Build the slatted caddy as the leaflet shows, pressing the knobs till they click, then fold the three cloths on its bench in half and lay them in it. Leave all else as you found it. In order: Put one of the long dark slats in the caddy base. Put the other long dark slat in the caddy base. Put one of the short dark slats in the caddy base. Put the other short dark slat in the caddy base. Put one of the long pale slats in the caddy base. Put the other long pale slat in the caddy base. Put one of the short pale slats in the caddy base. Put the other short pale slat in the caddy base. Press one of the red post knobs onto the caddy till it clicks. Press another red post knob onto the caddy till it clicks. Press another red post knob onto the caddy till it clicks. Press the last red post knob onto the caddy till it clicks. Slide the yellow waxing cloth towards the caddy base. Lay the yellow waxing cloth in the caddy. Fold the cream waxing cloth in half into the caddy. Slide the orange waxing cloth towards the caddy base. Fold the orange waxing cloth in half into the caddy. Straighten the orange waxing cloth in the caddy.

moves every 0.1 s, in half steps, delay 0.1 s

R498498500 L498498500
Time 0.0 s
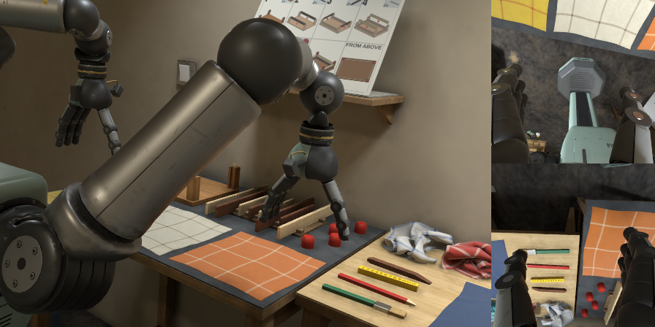C513 R536574472500600500414500551126t500425645i523574647m500574647r477574647e505502403 L421560528500600500587500450126t500576645i523426647m500426647r477426647e350490495

L498500500
hold
Re504498501 Le498498508
hold
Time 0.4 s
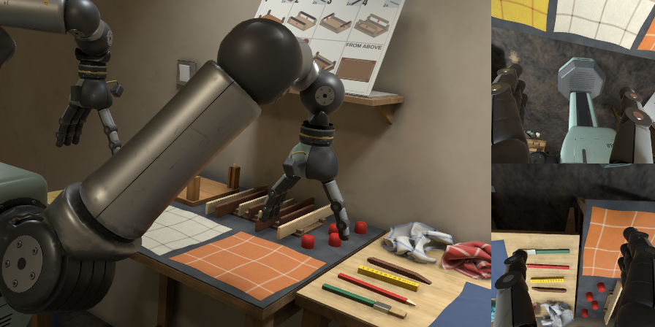C513 R536574472500600500414500551126t500425645i523574647m500574647r477574647e505501403 L422560528500600500586500450126t500576645i523426647m500426647r477426647e350490495

Re508494500 Le497492512
Re510492500 Le497490514
R498500500e511490498 Le496488516
Re511490498 Le496490516
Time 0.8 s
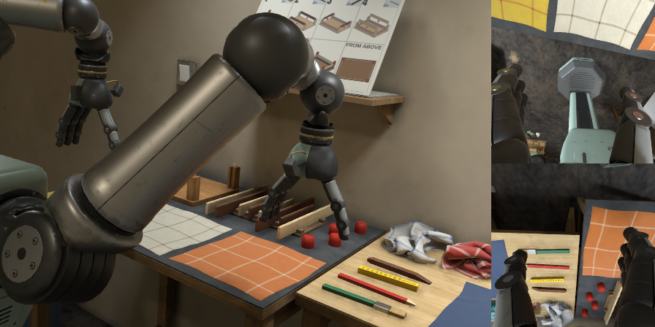C513 R536575472500600500414500551126t500425645i523574647m500574647r477574647e507499402 L421561528500600500586500450126t500576645i523426647m500426647r477426647e349488498

Re511488498 Le496488518
Re513486499 L496500499e498486518
Re515486499 Le498484518
Re515484499 Le498482520
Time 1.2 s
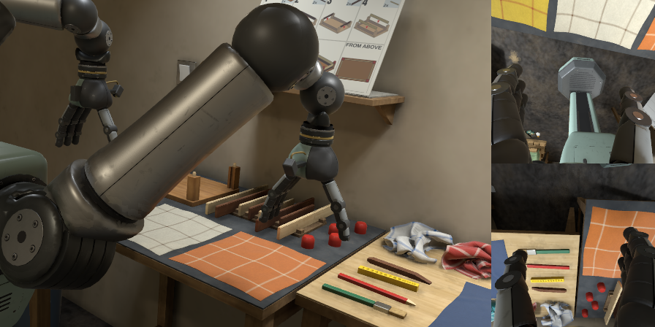C513 R536575472500600500414500551126t500425645i523574647m500574647r477574647e510496401 L421560528500600500587500450126t500576645i523426647m500426647r477426647e348485501

Re515482499 Le497480522
Re516480500 L498500498e499480522
Re516480502 Le501480523
Re516480502 Le501478523
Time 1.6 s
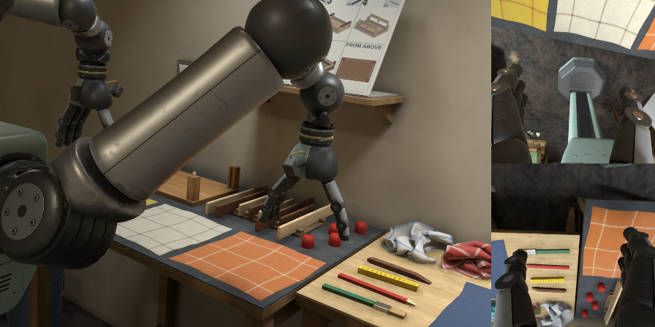C513 R536575472500600500414500551126t500425645i523574647m500574647r477574647e513492400 L421561528500600500587500450126t500576645i523426647m500426647r477426647e347480506

Re516478502 Le501476521
Re516478504 L498500500e503476521
Re515478505 Le503476521
Re513478505 Le503476521
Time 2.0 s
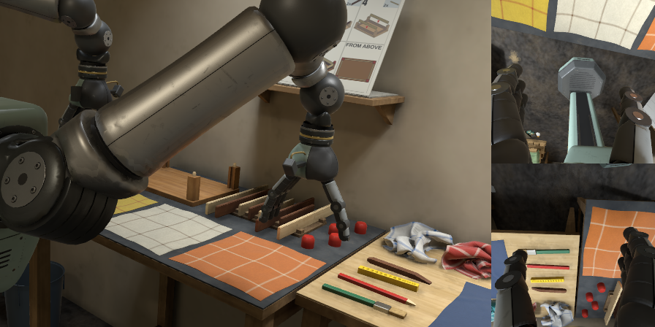C513 R536575472500600500414500551126t500425645i523574647m500574647r477574647e516487400 L422561528500600500587500450126t500576645i523426647m500426647r477426647e347474510

Re513476505 Le505476522
R498498498e513478507 Le506476520
Re513478507 Le506478518
R498498500e512478509 Le508478518
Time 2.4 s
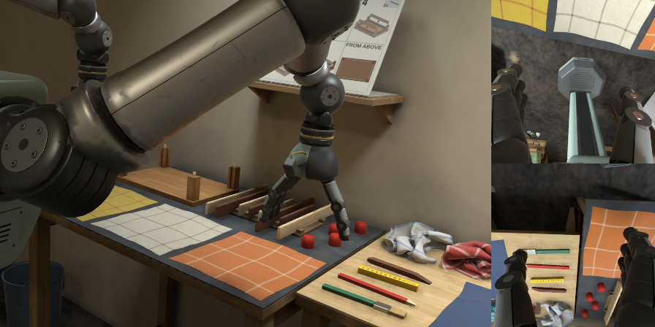C513 R536575472500600499414500551126t500425645i523574647m500574647r477574647e519482401 L421561528500600500587500450126t500576645i523426647m500426647r477426647e347469514

Re512478509 Le508476518
Re512478509 Le508478518
Re510478509 Le508480518
Re510478510 Le511478517
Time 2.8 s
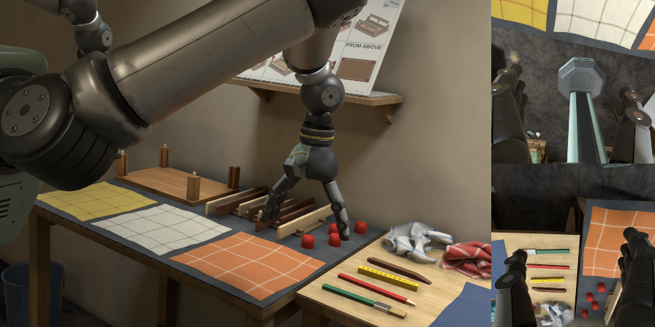C513 R536575472500600500414500551126t500425645i523574647m500574647r477574647e521478402 L422561528500600500587500450126t500576645i523426647m500426647r477426647e348465517

Re510478510 Le511478517
Re509478512 Le512478517
Re509478512 Le512478517
Re509478512 Le512480517
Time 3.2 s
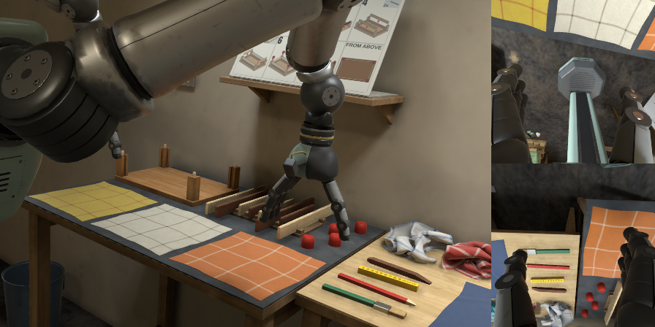C513 R536575472500600499414500551126t500425645i523574647m500574647r477574647e523473403 L422561528500600500587500450126t500576645i523426647m500426647r477426647e350460521

Re509478512 L496498499e513480515
Re509478514 Le513480515
R498496500e509478514 Le515480516
Re509478516 Le515480516
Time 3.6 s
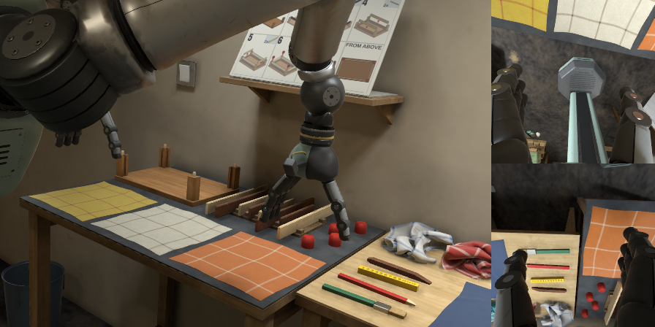C513 R536575472500600499414500551126t500425645i523574647m500574647r477574647e526467406 L421561528500600499587500450126t500576645i523426647m500426647r477426647e353454525

Re509478516 Le515480514
Re507480516 L498498500e515482514
Re507480516 Le515484514
Re505484515 Le514486511
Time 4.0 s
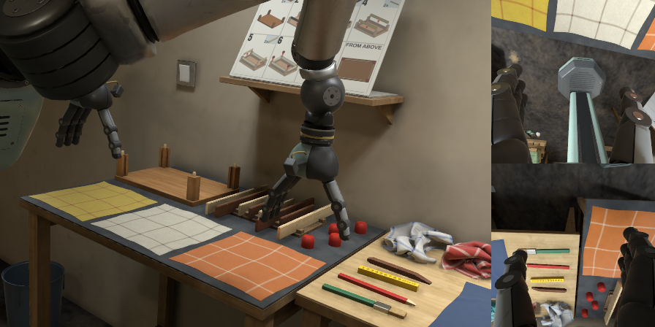C513 R536575472500600499414500551126t500425645i523574647m500574647r477574647e527463408 L422561528500600499587500450126t500576645i523426647m500426647r477426647e355450527

Re505486513 Le512488509
Re503488513 Le510490509
Re503488513 Le509492506
R496496499e502492511 Le509492506
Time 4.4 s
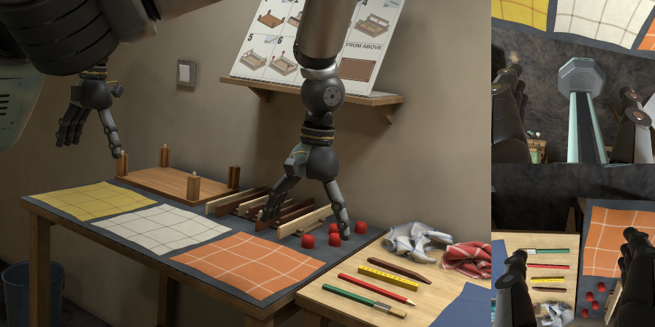C513 R536575472500600499414500551126t500425645i523574647m500574647r477574647e528459410 L422561528500600499587500450126t500576645i523426647m500426647r477426647e357447529

Re502494511 Le507494506
R498496500e502494509 Le507496506
Re502498509
L496496499
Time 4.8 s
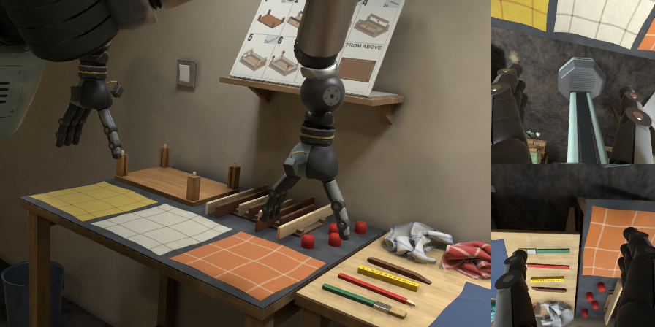C513 R536575472500600499414500551126t500425645i523574647m500574647r477574647e529457411 L421561528500600500587500450126t500576645i523426647m500426647r477426647e359445530

hold
hold
L498498500
hold
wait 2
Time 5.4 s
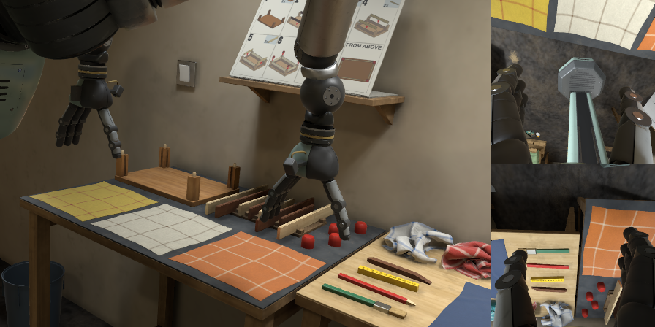C513 R536575472500600500414500551126t500425645i523574647m500574647r477574647e529457411 L421561528500600500587500450126t500576645i523426647m500426647r477426647e359445530

B504502496
B511505488
B520509478
B528512469
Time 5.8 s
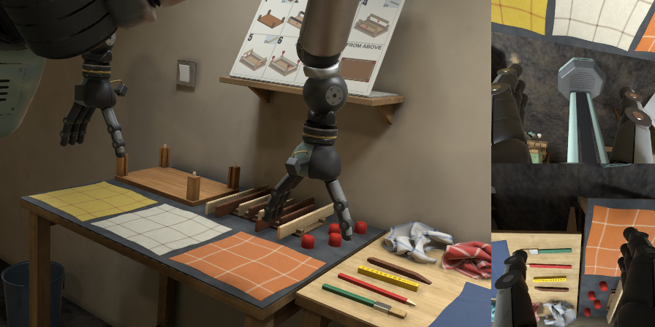C513 R539574471500600500416500554126t500425645i523574647m500574647r477574647e529457411 L426560531500600500585500447126t500576645i523426647m500426647r477426647e364445536

B535515461
B541517455
B546519449
B550520444
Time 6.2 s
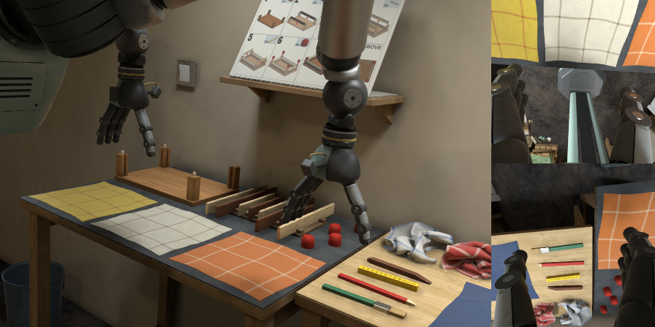C513 R549574469500600500424500565126t500425645i523574647m500574647r477574647e531457411 L445560544500600500577500436126t500576645i523426647m500426647r477426647e384445558

B551520442
B553521441
B552521442
B550520444
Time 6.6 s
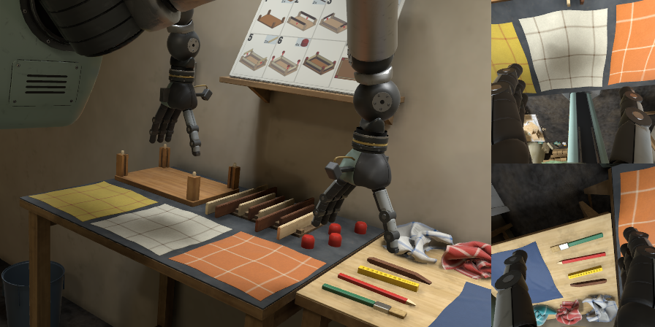C513 R561575464500600500437500578126t500425645i523574647m500574647r477574647e533457410 L473561557500600500564500423126t500576645i523426647m500426647r477426647e415445581

B546518449
B542517453
B536515460
B528512468
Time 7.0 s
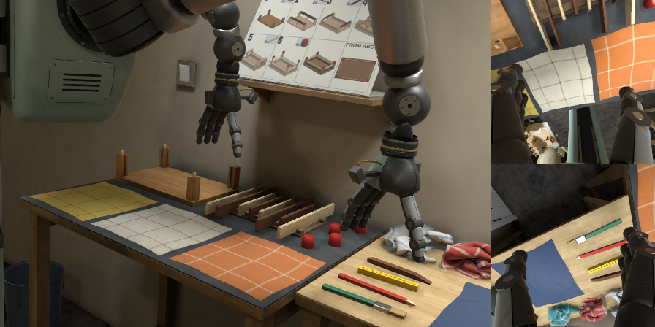C513 R571575459500600500449500586126t500425645i523574647m500574647r477574647e535457408 L497561563500600499552500415126t500576645i523426647m500426647r477426647e442445595

B520509476
B513506485
hold
hold
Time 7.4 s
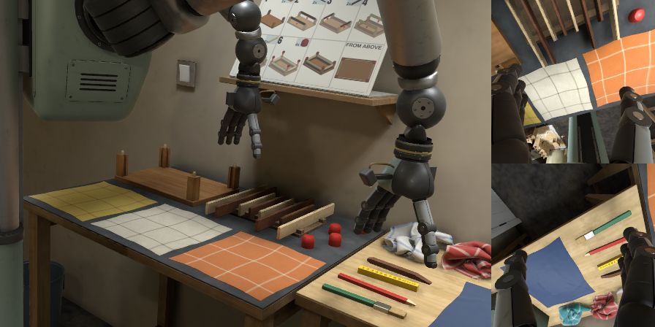C513 R574575456500600500453500588126t500425645i523574647m500574647r477574647e535457408 L505560564500600500548500412126t500576645i523426647m500426647r477426647e452445599

B500500500
L494504507500496500500t500496500i500504500m500504500r500504500
L492514519500490498500t500493500i500507500m500507500r500507500e496524520
L487522528500486498500t500490500i500510500m500510500r500510500e490538535
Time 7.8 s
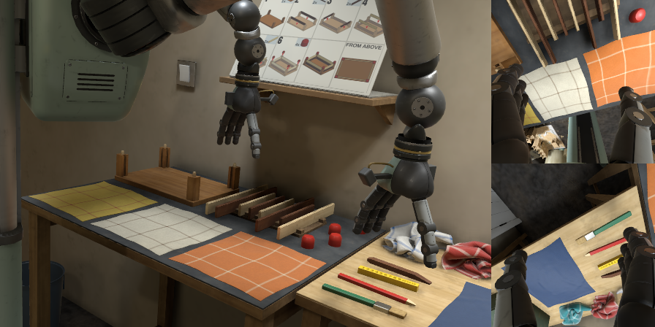C513 R573575456500600500453500588126t500425645i523574647m500574647r477574647e536457408 L504562566500600500551500414125t500572645i523430647m500430647r477430647e452447601

L483526531502484498500t500489500i500511500m500511500r500511500e487544538
L481528530503482497500t500490500i500511500m500511500r500511500e488548536
L479530528503480497500t500492500i500511500m500511500r500511500e486550536
L484530525503480497500t500494500i500511500m500511500r500511500e489548530
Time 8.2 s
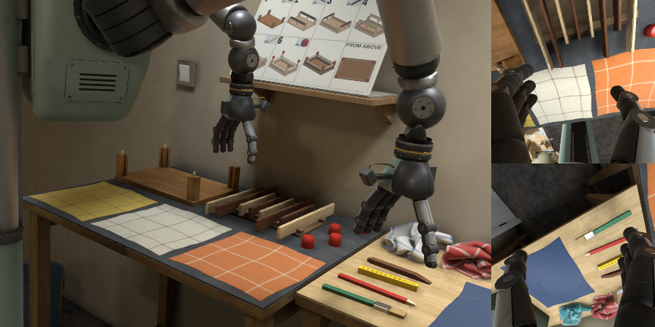C513 R574574456500600500453500588126t500425645i523574647m500574647r477574647e536457408 L501567572502600501561500421103t500562645i523441647m500441647r477441647e449454607

L488532526503482497500t500494500i500511500m500511500r500511500e494538519
L490532524503482497500t500494500i500511500m500511500r500511500e495530513
L491532521502482498500t500492499i500511500m500511500r500511500e500526510
L492534519502480498500t500491499i500511500m500511500r500511500
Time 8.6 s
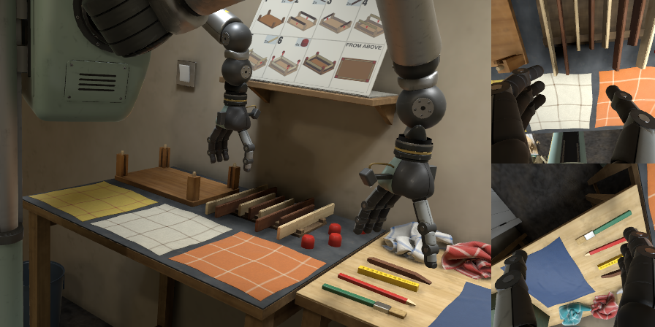C513 R574575456500600500453500588126t500425645i523574647m500574647r477574647e536457408 L499575577503600503572500430084t500556646i523454647m500454647r477454647e446462613

L494536517503482497500t500490500i500512500m500512500r500512500e499536512
L496538518503486497500t500490500i500512500m500512500r500512500e499546512
L498538516500492498500t500490500i500512500m500512500r500512500e500542510
L499538514500496498500t500490500i500512500m500512500r500512500e497544512
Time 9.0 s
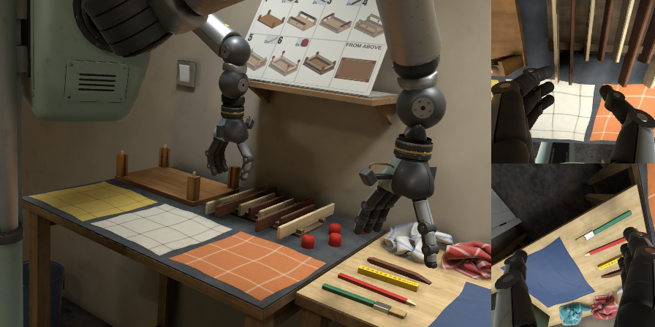C513 R574575456500600500453500588126t500425645i523574647m500574647r477574647e536457408 L498583581504600505580500439060t500546645i523467647m500467647r477467647e446470615

L499540512t500490500i500512500m500512500r500512500e500548508
L500540510500500500500t500489500i500506500m500506500r500506500e503540505
L500536510t500488500i500506500m500506500r500506500
L501526506t500488500
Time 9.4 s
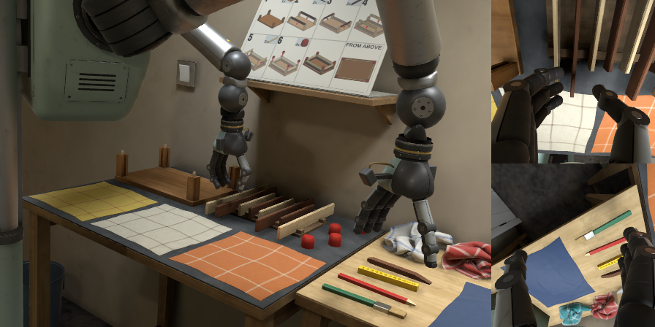C513 R574574456500600500453500588126t500425645i523574647m500574647r477574647e536457408 L499593584504600505580500440036t500533645i523479647m500479647r477479647e446480617

L499518504t500487500
L498510502t500496499i500503499m500503499r500503499
Lt500488496i500508498m500508498r500508498
L498498500t500497500i500501500m500501500r500501500
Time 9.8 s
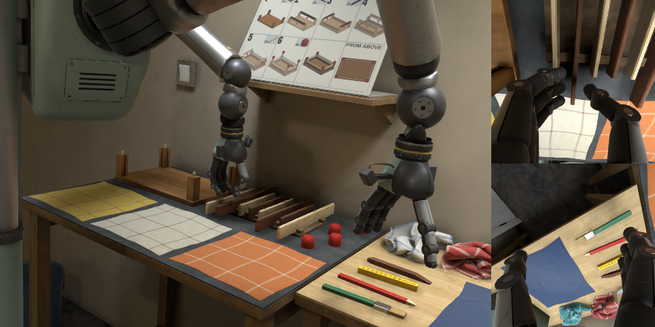C513 R574575456500600500453500588126t500425645i523574647m500574647r477574647e536457408 L499596585504600505580500440024t500524645i523482647m500482647r477482647e446482617

Lt500498500i500501500m500501500r500501500
Lt500492498i500502499m500502499r500502499
Lt500499500i500498500m500498500r500498500
Lt500500501
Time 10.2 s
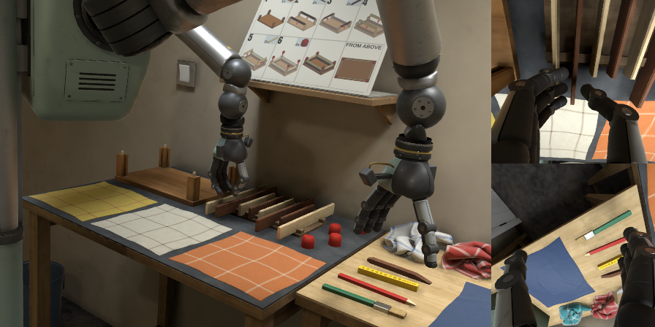C513 R574575456500600500453500588126t500425645i523574647m500574647r477574647e536457408 L499596585504600505580500440013t500517643i523486646m500486646r477486646e446482617

L496496499
hold
hold
hold
L498502500t500497500i500502501m500502501r500502501
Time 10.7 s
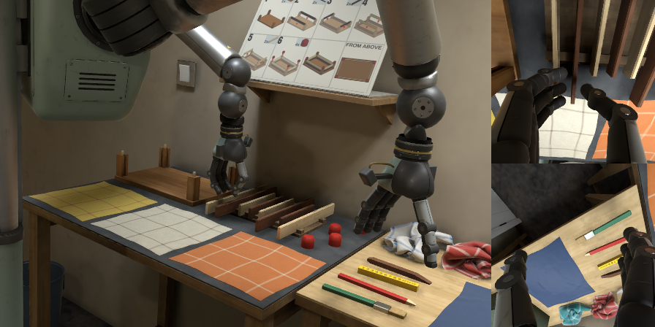C513 R574575456500600500453500588126t500425645i523574647m500574647r477574647e536457408 L499595584504600505580500440018t500519645i523483646m500483646r477483646e446482617

L498506500t500494498i500502500m500502500r500502500
L498508500t500498500i500501500m500501500r500501500
L498510500t500497499i500502499m500502499r500502499
L498510498t500493498i500505499m500505499r500505499
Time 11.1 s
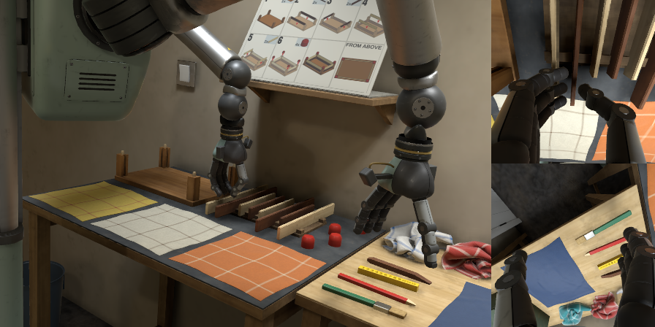C513 R574575456500600500453500588126t500425645i523574647m500574647r477574647e536457408 L499597585504600505580500440014t500516644i523485646m500485646r477485646e447483617

L497510497498500502500t500499500i500501500m500501500r500501500
L497510497t500502501i500499501m500499501r500499501
L498510500t500503502i500498501m500498501r500498501
L500510500500498500500t500502501
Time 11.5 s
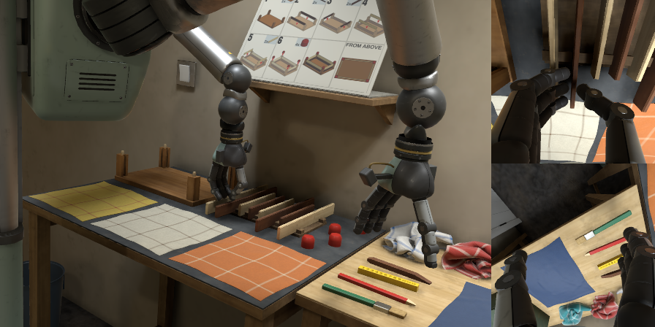C513 R574575456500600500453500588126t500425645i523574647m500574647r477574647e536457408 L499600584503600504580500440012t500515645i523486647m500486647r477486647e447485617

L498510500
L498510500
L498510500
L498510500
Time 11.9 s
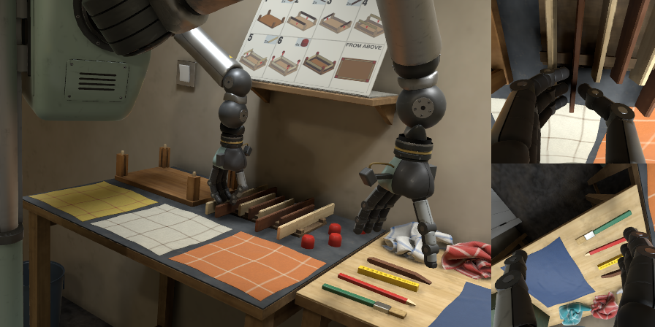C513 R574575456500600500453500588126t500425645i523574647m500574647r477574647e536457408 L499602584503600504581500441012t500516645i523486647m500486647r477486647e448486616

L498510500
L498508500
L498508500
L498506502
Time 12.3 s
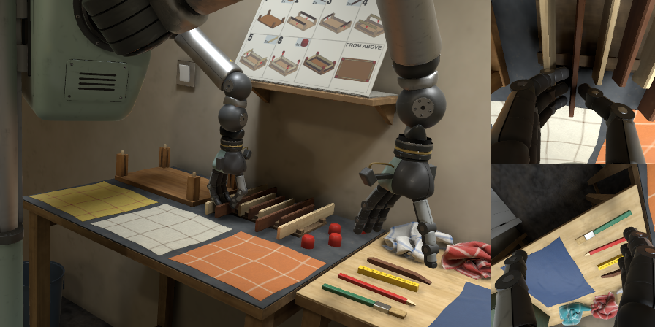C513 R574575456500600500453500588126t500425645i523574647m500574647r477574647e536457408 L499605584503600504581500441012t500516645i523486647m500486647r477486647e449488616

L498504502e498510502
Le498508502
hold
hold
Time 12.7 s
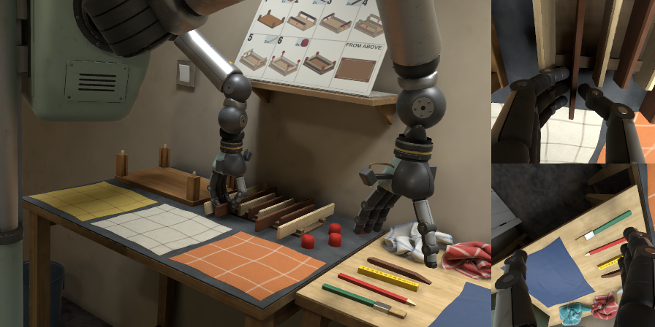C513 R574574456500600500453500588126t500425645i523574647m500574647r477574647e536457408 L499605584503600504581500441012t500516645i523486647m500486647r477486647e448489616

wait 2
Lt500496500i500504500m500504500r500504500
Lt500495500i500505500m500505500r500505500
Lt500495500i500505500m500505500r500505500
Lt500495500i500506500m500506500r500505500
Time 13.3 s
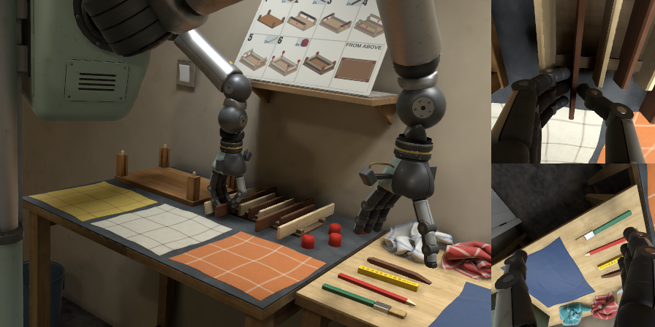C513 R574575456500600500453500588126t500425645i523574647m500574647r477574647e536457408 L499605584503600504581500441008t500514645i523488647m500488647r477488647e448489616

Lt500499500i500501500m500501500r500501500
Lt500491496i500504498m500504498r500504498
Lt500483492i500508496m500508496r500508496
Lt500478488i500511495m500511495r500511495
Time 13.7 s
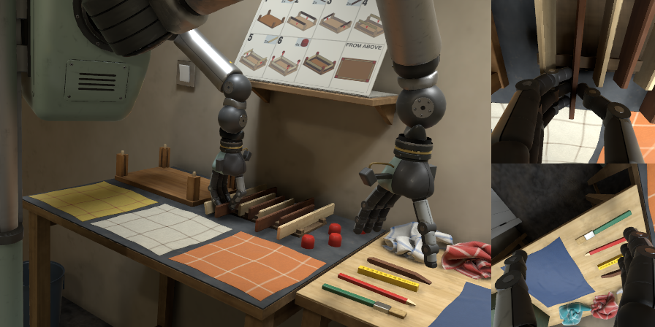C513 R574575456500600500453500588126t500425645i523574647m500574647r477574647e536457408 L499605584503600504581500441004t500512645i523490647m500490647r477490647e448489616

Li500511495
Li500512495m500512495r500511495
Lr500512495
Lt500480490
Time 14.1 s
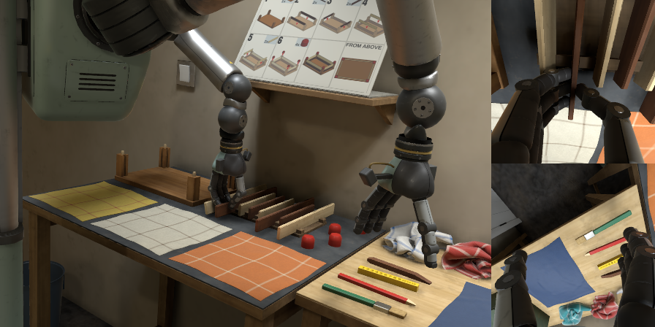C513 R574575456500600500453500588126t500425645i523574647m500574647r477574647e536457408 L499605584503600504581500441002t500511644i523490647m500491647r477491647e448489616

hold
hold
L498484500
L498468500
L498454500
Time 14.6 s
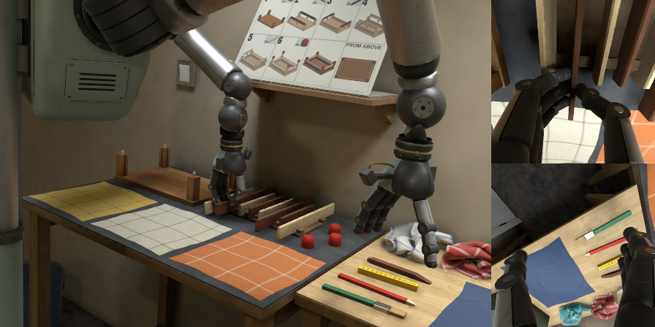C513 R574575456500600500453500588126t500425645i523574647m500574647r477574647e536457408 L499602584503600504581500441002t500511645i523490647m500491647r477491646e448487617

L496446499
L494438499
L490436498
L486440497
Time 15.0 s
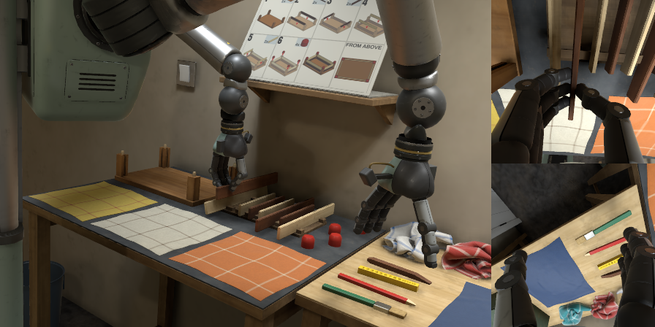C513 R574575456500600500453500588126t500425645i523574647m500574647r477574647e536457408 L498591584503600504581500441002t500511645i523490647m500491647r477491646e445482618

L482446498
L480460499500492502500
L479476501500482502500
L478486505500476500500
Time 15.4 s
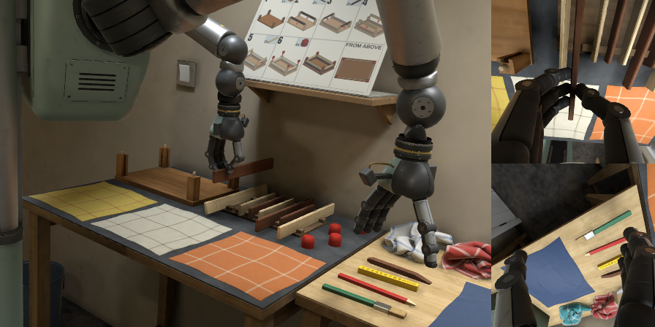C513 R573574456500600500453500588126t500425645i523574647m500574647r477574647e536457408 L495581584503600504583500445002t500511645i523490647m500491647r477491646e440476620

L478488507500474500500
L475490511500472502500
L473490512500472502500
L473492512502472502500
